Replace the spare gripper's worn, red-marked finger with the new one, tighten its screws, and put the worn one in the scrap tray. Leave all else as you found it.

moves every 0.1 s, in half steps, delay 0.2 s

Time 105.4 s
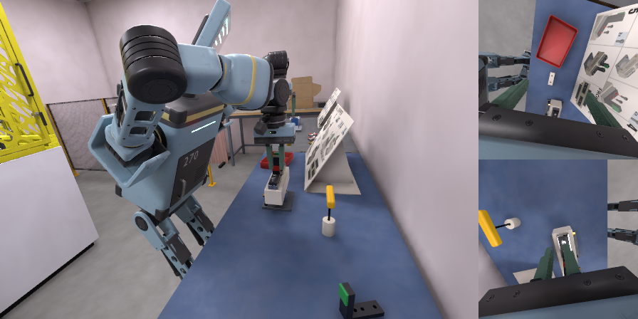C520 R518568401501600500405501532020e464492351 L537541487500600500594500467110e529510560

hold
R500500500
hold
R500506500
R500514500
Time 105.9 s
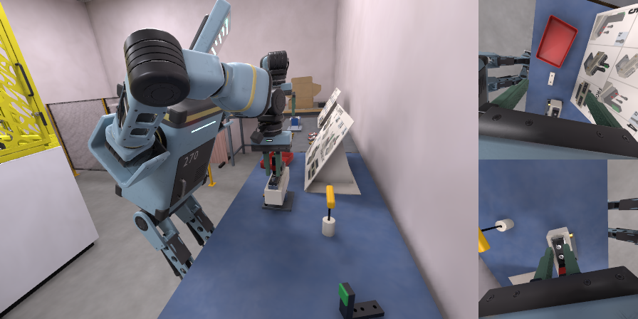C520 R517571402500600500405500532020e464492350 L537541487500600500594500467110e529510560

R500518500
R499520498498500501500
R499514498
R500506500
hold
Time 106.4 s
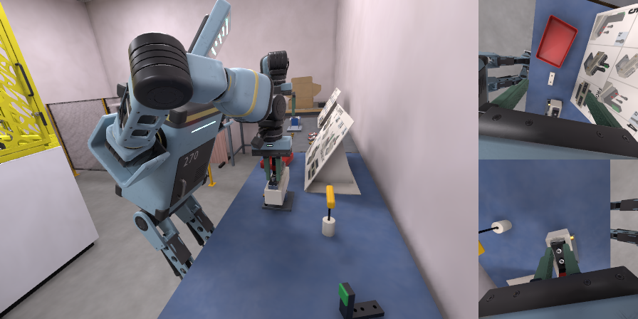C520 R517576402500600499405500532020e466494351 L537541486500600500594500467110e529510560

R498500501500500500480
hold
hold
hold
hold
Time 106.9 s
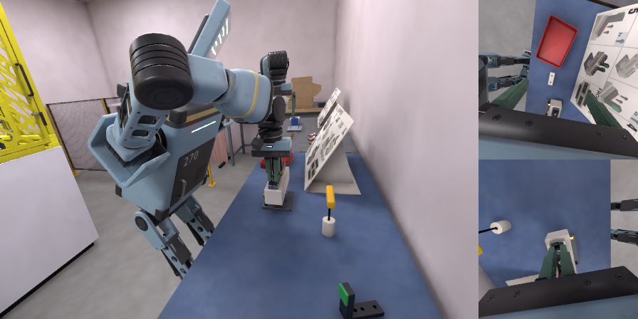C520 R516576402500600499405500532008e466494351 L537541487500600500594500467110e529510560

hold
R502498499
R502496499
R500494500
R500494500
R500496500
hold
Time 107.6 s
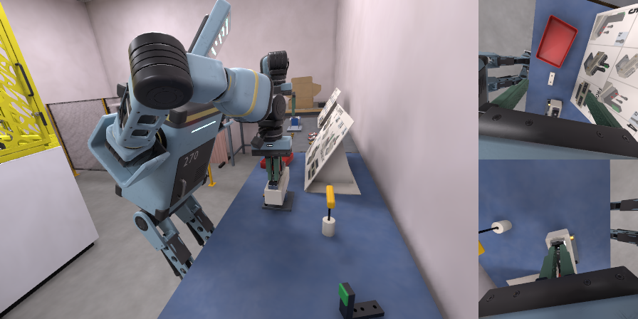C520 R517575402500600500405500532008e466493351 L537541487500600500594500467110e529510560

hold
hold
R501476497
R506454486500498500500
R521458449500486500500
R536480409501470502500
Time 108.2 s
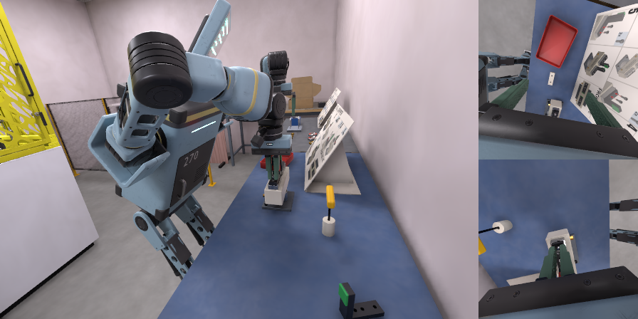C520 R517571401500600499405500532008e464492350 L537541487500600500594500467110e529510560

R546502388501446502500e489566443
R549516385500424500500e497598438
R544520389497418499500e501600450
R541520396497422499500
R541518400499424498500
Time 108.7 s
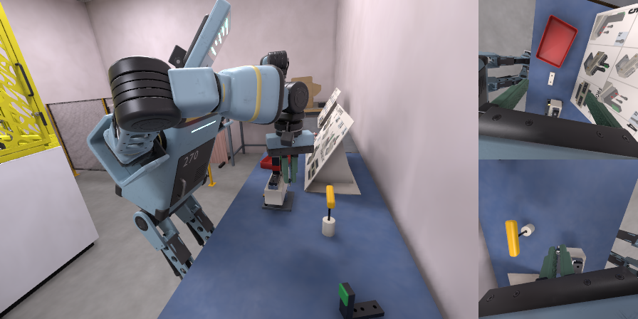C520 R528569376499600501401499485008e461511336 L537542486500600500594500467110e529510560

R543518401499424498500
R542518399499424498500
R541516405499426498500
R538516408497426499500
R537516415497430499500
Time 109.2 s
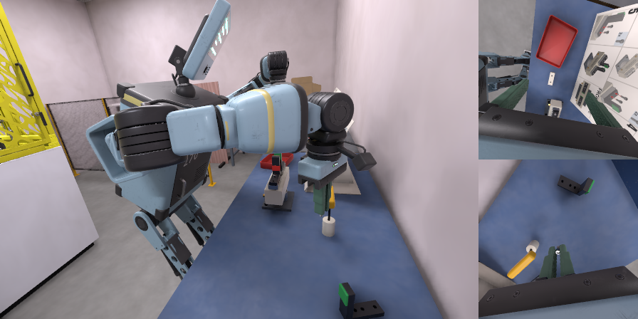C520 R539574348500600501435500424008e464520335 L537541486500600500594500467110e529510560

R537516420499436498500
R535518424499440498500
R527526439499446498500
R520534460497454499500
R513528477497470499500
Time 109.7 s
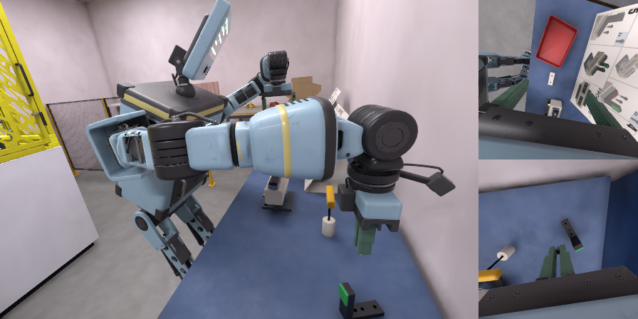C520 R548578325500600501491501400008e474527343 L537541486500600500594500467110e529510560

R507512492499488498500
hold
hold
R503528501500498500500
R504556500
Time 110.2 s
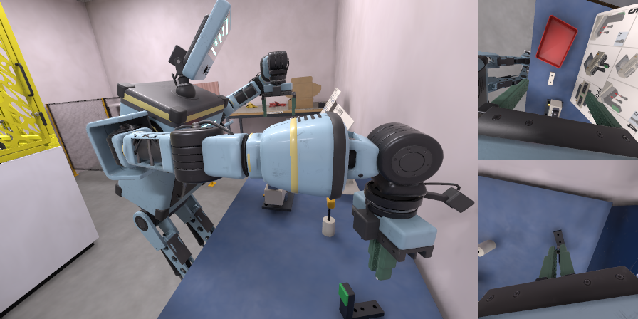C520 R550583321500600500509500400008e477529345 L537541487500600500594500467110e529510560

R504564500500498500500
R504552498
R502530499
hold
hold
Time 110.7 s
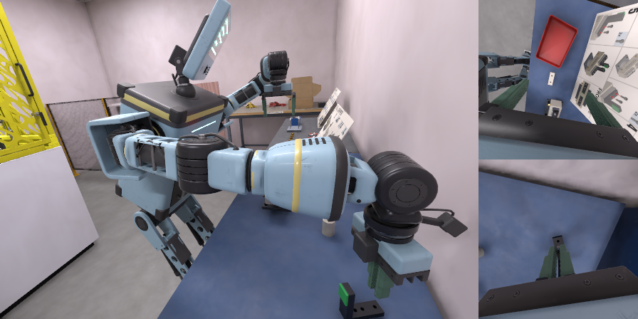C520 R551596321500600500510500401008e478536346 L537541486500600500594500467110e529510560

hold
R500514500
R500528500
R500528500
R500518500
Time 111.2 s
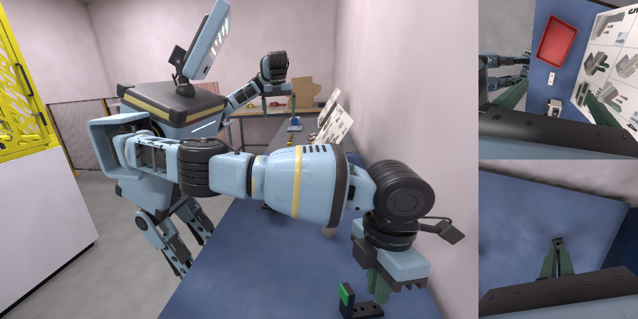C520 R551599321501600500510500401008e478538346 L537541487500600500594500467110e529510560

R501508502
hold
hold
hold
R500506500
R500512500498498501514
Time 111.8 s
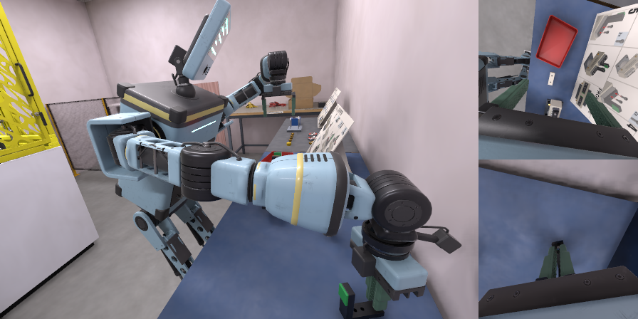C520 R551602321501600500510500401008e479539347 L537541487500600500594500467110e529510560

R500508500498498501511
R500502500500500500500
hold
hold
hold
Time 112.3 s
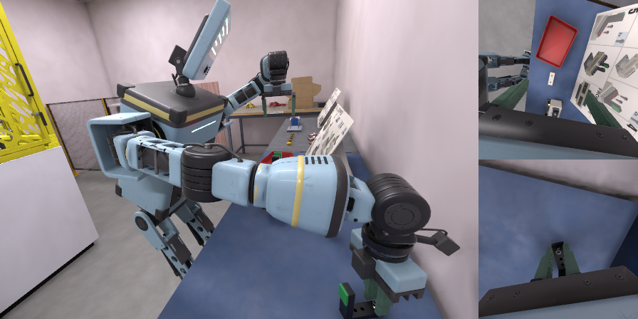C520 R551603321500600500511500401019e479540347 L537541487500600500594500467110e529510560

R500476500
R498448501500502500500
R497426511500512500500
R491422527500524500500
R482436548500540500500
R475456565501552502500
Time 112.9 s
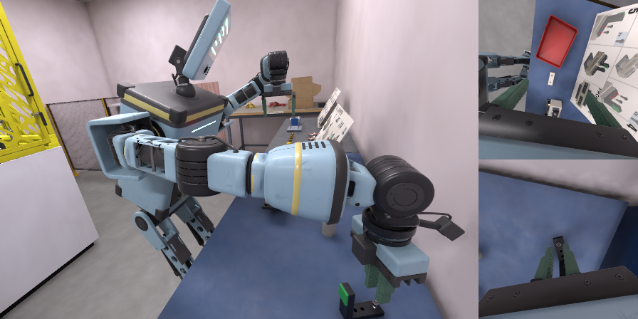C520 R551591323500600499504499400019e475532343 L537541486500600500594500467110e529510560

R471468578503558501500
R469472588502564499500
R465476594500568500500
R465476597501570502500e482474491
R464476600503572501500e487468497
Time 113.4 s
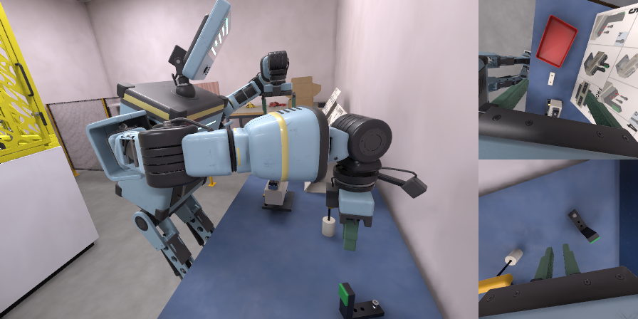C520 R543580343501600499454500411019e465524335 L537541486500600500594500467110e529510560

R462476601503574501500
R462474605503574501500
R463476607501574502500
R464474604500576500500
R463474607500576500500
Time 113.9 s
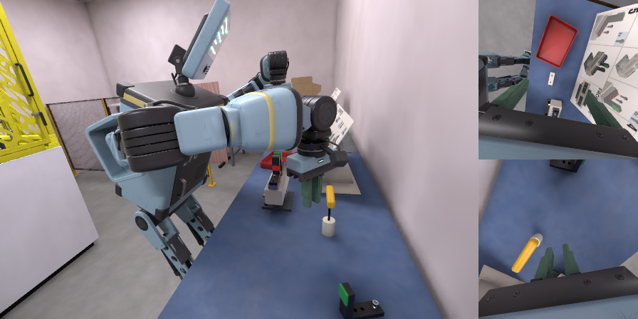C520 R532573370500600500408500461019e464516336 L537541486500600500594500467110e529510560

R460472611503578501500e519460533
R462478605503566501500e520462535
R463490602501544502500e525468539
R473506579500524500500
R484530544
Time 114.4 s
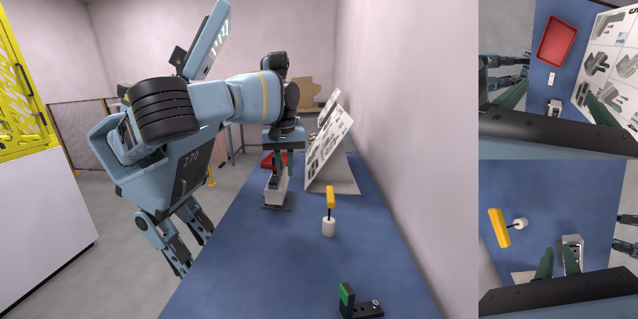C520 R522567399500600499403500525019e469506345 L537541487500600500594500467110e529510560

R494526519
R497516504503500501500
R500504500
hold
hold
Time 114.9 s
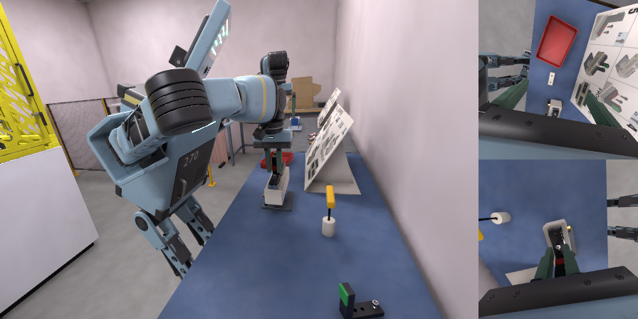C520 R519571408500600500405500532019e472507347 L537541486500600500594500467110e529510560

R500506500
R502514499
R502518499
R500520500
R500514500
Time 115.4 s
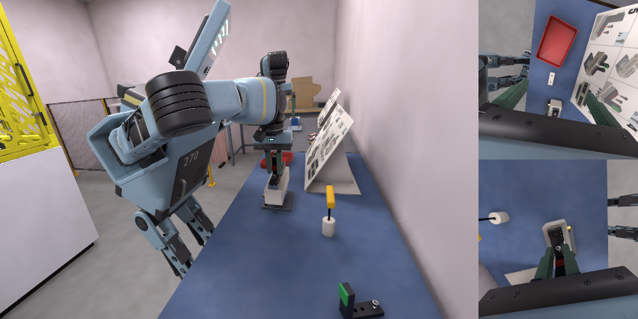C520 R519573408500600500405500532019e472508347 L537541486500600500594500467110e529510560

R500506500
hold
R500500500500500500481
R500500500
hold
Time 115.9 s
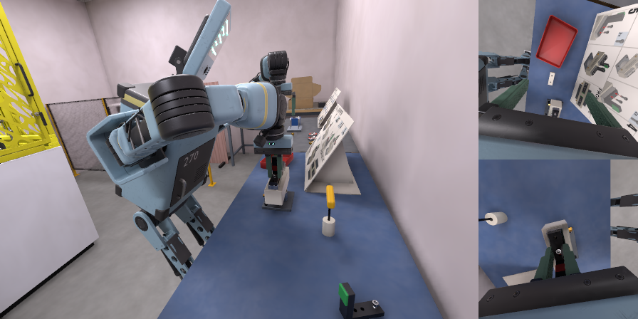C520 R519576408500600500405500532017e473509347 L537541487500600500594500467110e529510560

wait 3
R500498500
R500496500
R500494500
R500494500
R500496500
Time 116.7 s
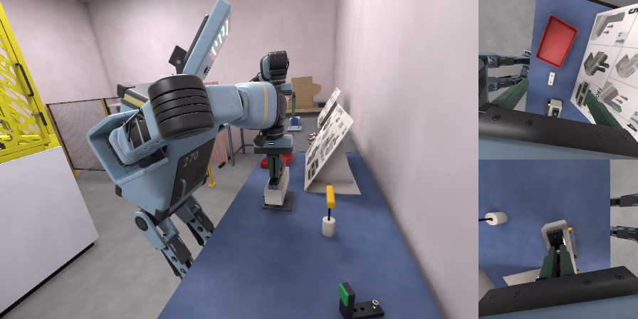C520 R519575408500600500405500532008e472509347 L537541487500600500594500467110e529510560

hold
hold
R502478499
R503456492500498500500
R512456458500492500500
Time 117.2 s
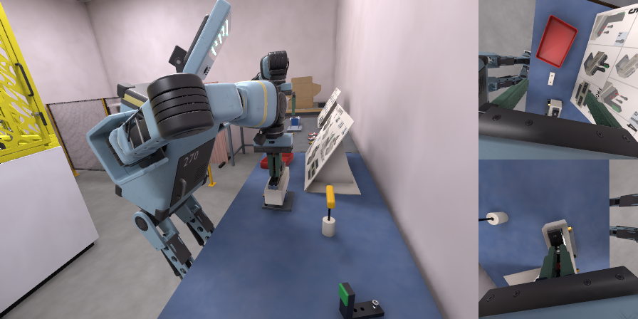C520 R519574408500600500405500532008e472508347 L537541486500600500594500467110e529510560

R523472423500480500500
R529496399500456500500
R533512389500432500500
R533518386498422501500
R533518389497422499500e476528472
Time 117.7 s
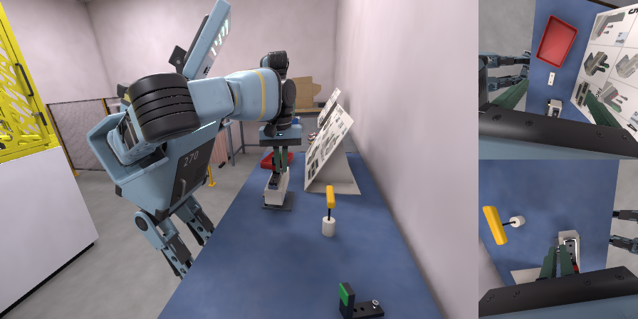C520 R524567390500600501400500507008e465511339 L537541486500600500594500467110e529510560

R533518390499424498500e484530477
R533518390499424498500e488532481
R532518391499424498500
R531516394499424498500
R531514399499426498500
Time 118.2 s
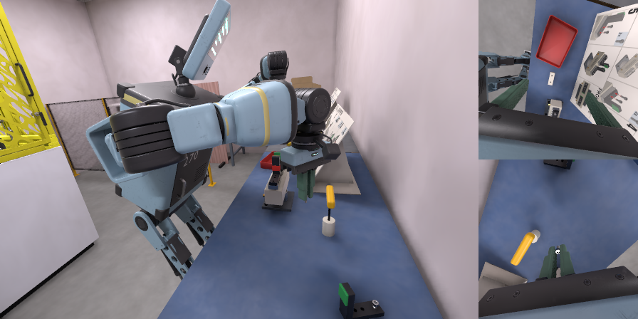C520 R533572360500600500421500439008e461520333 L537542487500600500594500467110e529510560

R531518399497428499500
R531518403497430499500
R529520408499432498500
R527524416499436498500
R520528442497450499500
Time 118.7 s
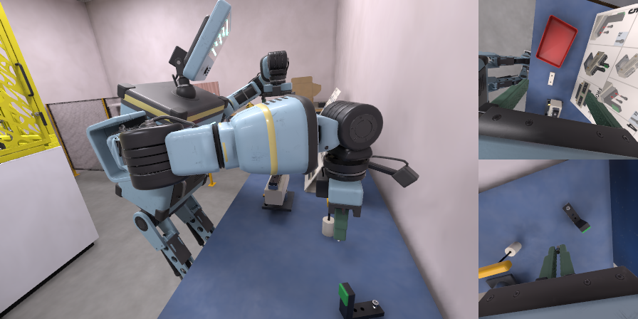C520 R541577332500600500476500403008e465526335 L537541486500600500594500467110e529510560

R513532469497464499500
R507520487499480498500
R503506496
R502498499500500500500
hold
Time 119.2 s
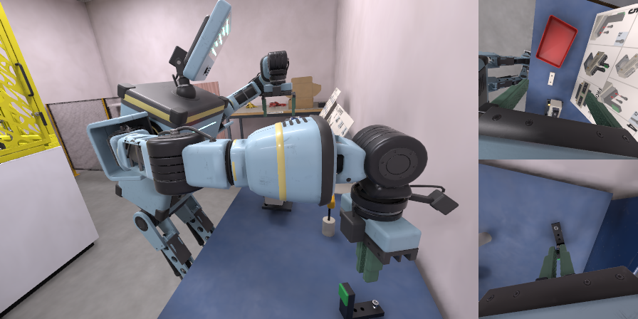C520 R545583320500600500511500401008e470530338 L537541486500600500594500467110e529510560

hold
hold
R500504500
R501528502
R501554502
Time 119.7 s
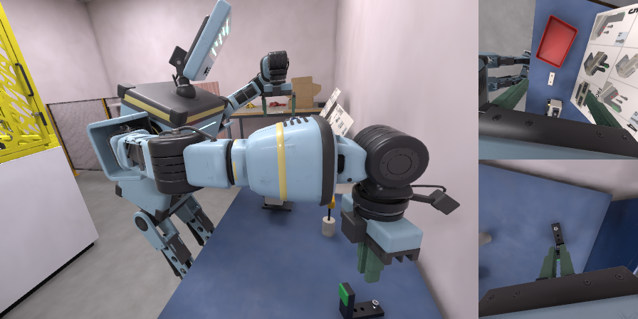C520 R545583320500600500511500401008e470530338 L537541487500600500594500467110e529510560

R500562500
R499552498
R499530498
hold
hold
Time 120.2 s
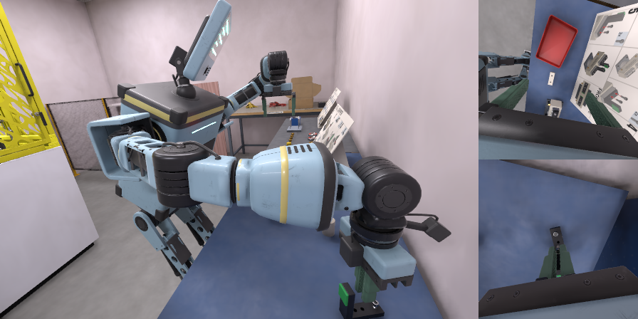C520 R545596320500600500511500401008e470536338 L537541486500600500594500467110e529510560

hold
hold
R500514500
R498526501
R498528501
R500518500
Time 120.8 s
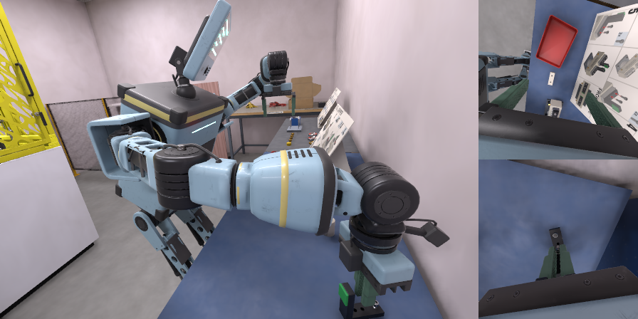C520 R545599321500600500511500401008e470538338 L537541487500600500594500467110e529510560

hold
R501502502
hold
R500500500
hold
R500506500
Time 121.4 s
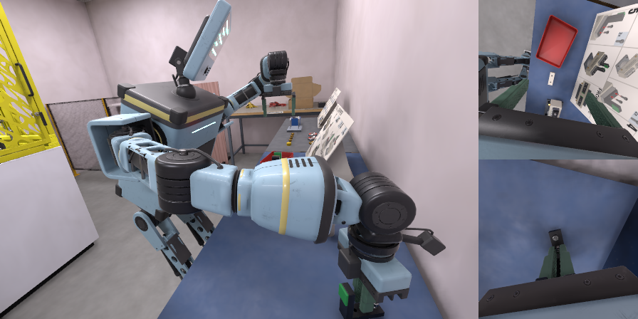C520 R545602321500600500511500401008e470539338 L537541487500600500594500467110e529510560

R500510500500500500514
R500508500500500500511
hold
hold
hold
hold
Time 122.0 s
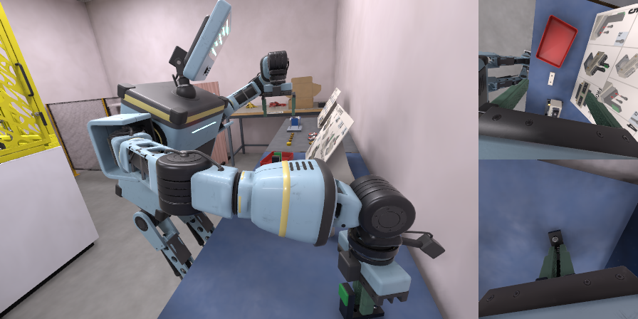C520 R545603321500600500511500401008e470539338 L537541486500600500594500467110e529510560

hold
hold
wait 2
R500482500 L495504473500500500460
R500464500 L489508445502500499460
R501456497 L484510416502500499460e529474429
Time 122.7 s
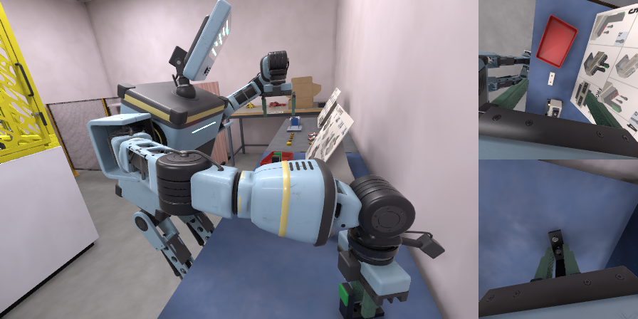C520 R545601321500600500511500401019e470539338 L536542484500600500594500467105e530510558

R497456499500500500535 L480514396500500500464e529470408
R488446499 L477516386e527474396
R471446497 L476518384e524482389
R466456495 L475514382e515484386
R464480496 L475518382e508490385
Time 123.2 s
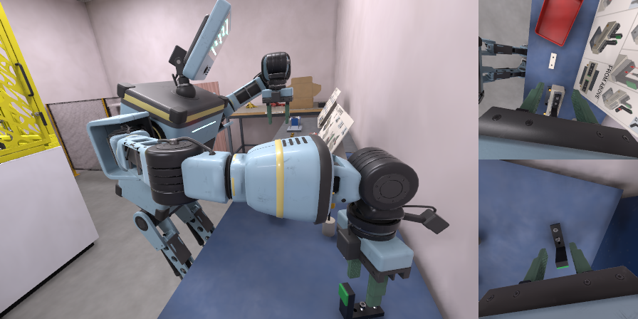C520 R542588320501600500511500401054e466531335 L531545457500600501594500467054e537503533

R477494499 L477518381e500494383
L479516385e491496387
L480522391e487504392
L482528404e485510406
L487536435
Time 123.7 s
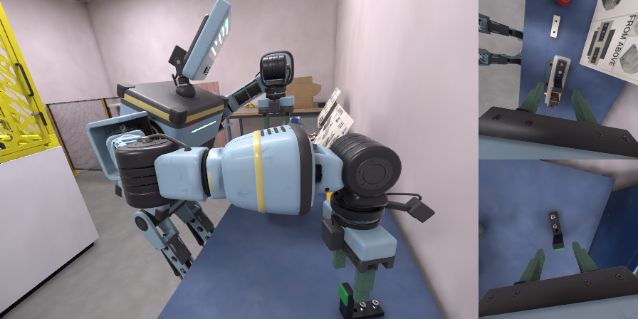C520 R537585320500600500511500401054e461530331 L524551426500600501594501467054e537502502

L493538465
L500524487
hold
L501500502
hold
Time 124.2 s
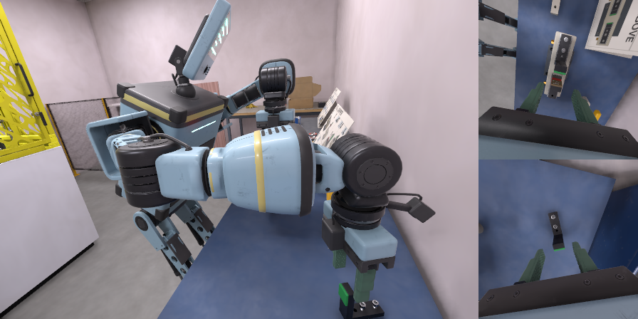C520 R537585320500600500511500401054e461530331 L522557416500600500594500467054e536505492

L500504500
L495522496
L490540494
L493548495
L496546497
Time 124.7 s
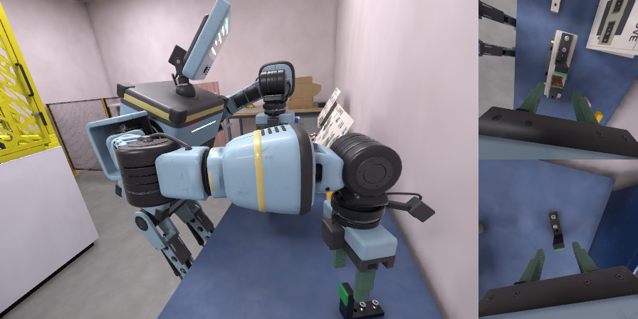C520 R537585320500600500511500401054e461530331 L521562415500600500594500467054e536507491

L498536501e503510496
L500524500
L500512500
hold
hold
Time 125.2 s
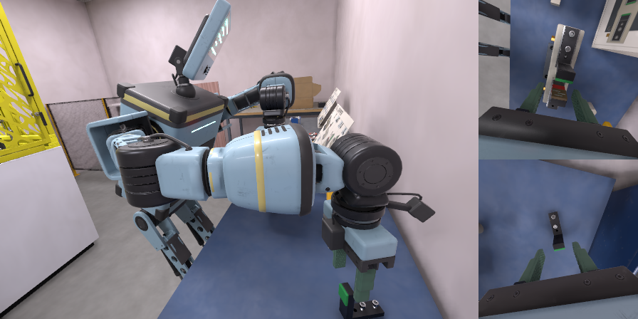C520 R537585320500600500511500401054e461530331 L520570415500600500594500467054e537511491

L500500500500500500460
L500500500500500500460
L500500500500500500460
L500500500500500500468
hold
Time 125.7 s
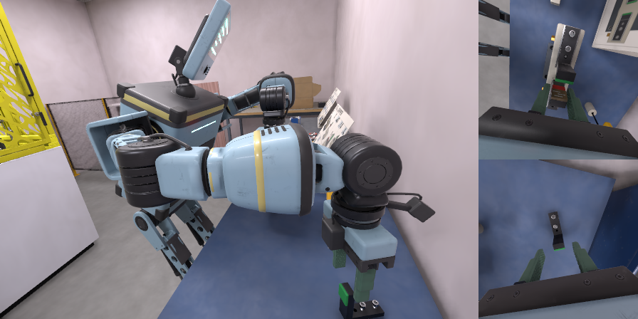C520 R537585320500600500511500401054e461530331 L520570415500600500594500467024e537511491

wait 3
L500492500
L500484500
L500476500
L500472500
L500478500
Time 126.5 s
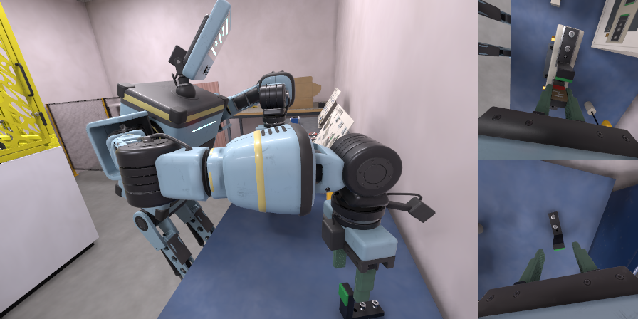C520 R537585320500600500511500401054e461530331 L520568415500600500594500467024e537509491

hold
hold
hold
R500522500 L500474500
R500544500500502500500 L500444504
R499552498 L508424528e493462531
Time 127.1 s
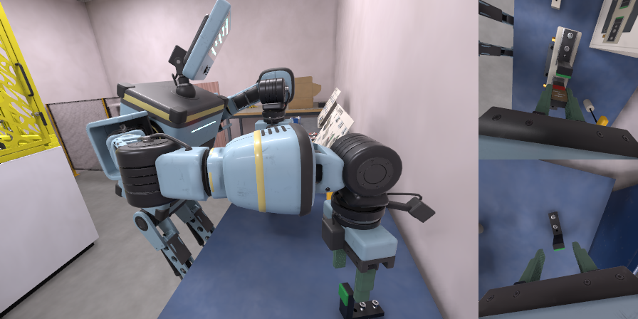C520 R537585320500600500511500401054e461531331 L520564415500600500594500467024e536508491

R500546500 L516424557e500462556
R501538502 L524450589e511478587
R501524502500500500460 L529486609e517496606
R500514500500500500460 L532504619
R500502500500500500460 L531510617
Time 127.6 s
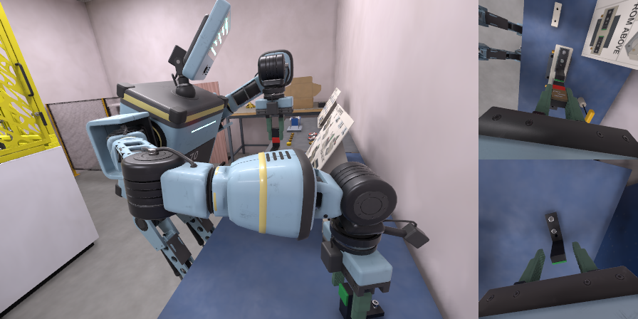C520 R537598320500600500510500400054e461536331 L524549430500600500594499467024e538501510

R500500500500500500464 L532514619
L531516617e492526615
L531516612e482524613
L528516602e479530599
L521514579e480524574
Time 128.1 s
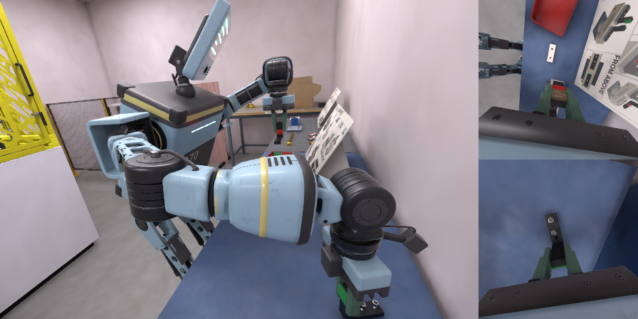C520 R537599320500600500510500400024e461536331 L533552462500600499594500467024e537508542

L513510556
L508504528
L502502508
hold
hold
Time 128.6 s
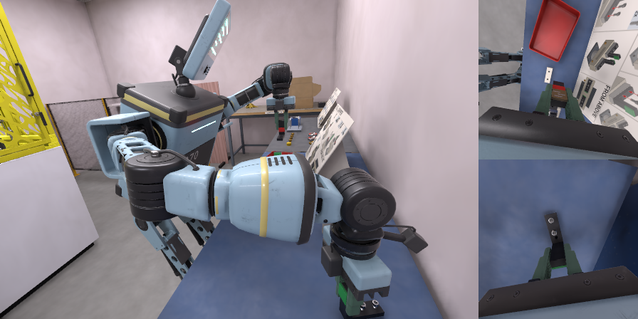C520 R537599320500600500510500400024e461536331 L538554477500600500594500467024e534512554

R500486500
R500472500
R500460500
R500458500
R500470500
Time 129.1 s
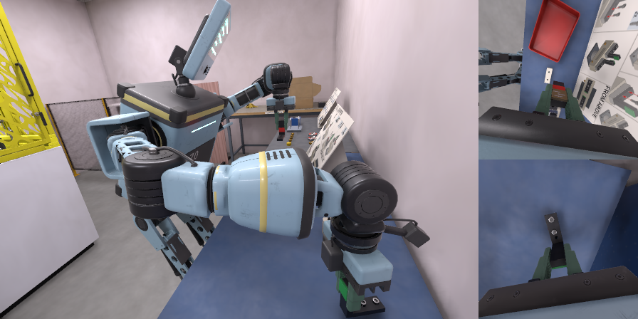C520 R537593320500600500510500400024e461534331 L538554477500600500594500467024e534512554

hold
hold
hold
R498470501500504500500
R497438504500514500500e498468501
R497408520500534500500e497450504
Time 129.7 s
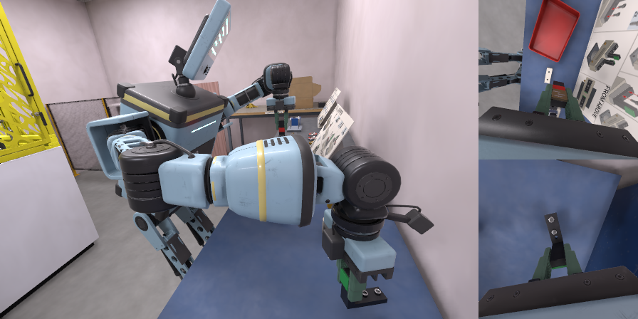C520 R537589320500600500509500400024e461531331 L538554477500600500594500467024e534512554

R493400544500552500500
R490412577500562500500
R483442601501562502500
R479456617500564500500
R479462621500564500500 L500498500
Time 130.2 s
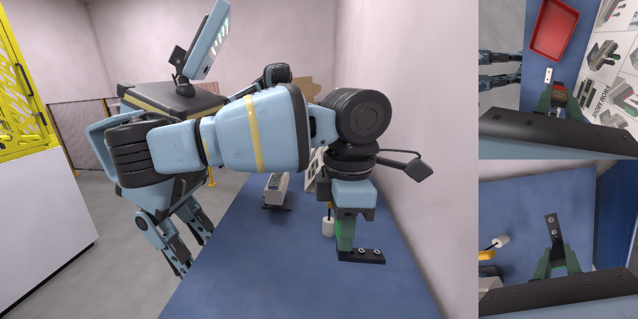C520 R535567332500600500468500405024e458520331 L538554477500600500594500467024e534512554

R480466623503564501500e507468514
R481466625503564501500e513464520
R481468625500564500500e518462527
R481470625500564500500
R481470625503564501500
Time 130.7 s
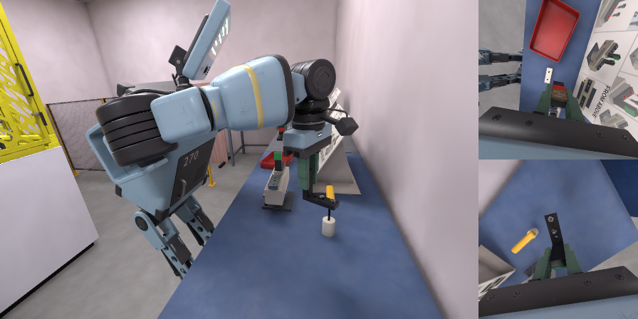C520 R530557365500600499420500440024e460511336 L538554477500600500594500467024e534512554

R479468626503564501500
R479470626500564500500
R482476622500562500500
R483502610502562499500
R485532593502560499500
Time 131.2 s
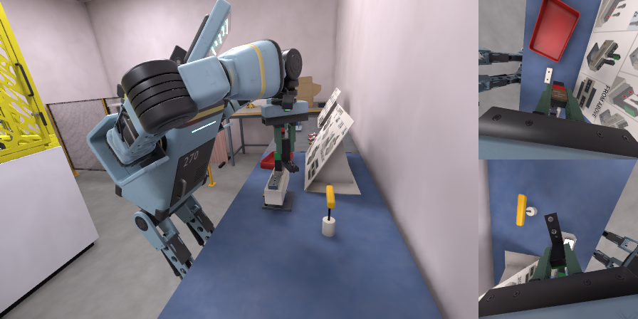C520 R524549399500600499400500496024e469500349 L538554477500600500594500467024e534512554

R492560554503540501500e521502523
R498576519501516502500
R501566502500504500500
R499542498
R499518498
